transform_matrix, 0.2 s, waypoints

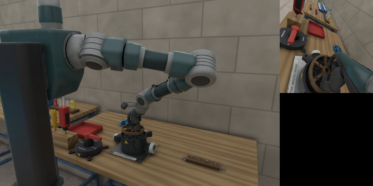R 357 -179 110, -1 1 -100, 70 72 0, 15, tips 17 25 107, 17 67 108, 6 45 62, -10 43 56, -22 42 51. Base. Camera -512 -499 538, 92 30 -24, 30 -95 -1
matrix: -0.718 0.696 -0.010 0.357 0.696 0.718 0.006 -0.179 0.011 -0.003 -1.000 0.110; gripper: 0.015; thumb: 0.017 0.025 0.107; index: 0.017 0.067 0.108; middle: 0.006 0.045 0.062; ring: -0.010 0.043 0.056; little: -0.022 0.042 0.051
base: 0.000 0.000 0.000

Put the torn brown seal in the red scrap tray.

matrix: -0.723 0.691 -0.010 0.366 0.691 0.723 0.005 -0.151 0.011 -0.003 -1.000 0.109; gripper: 0.001; thumb: 0.017 0.035 0.103; index: 0.019 0.055 0.103; little: -0.021 0.042 0.051
base: -0.001 0.000 -0.001
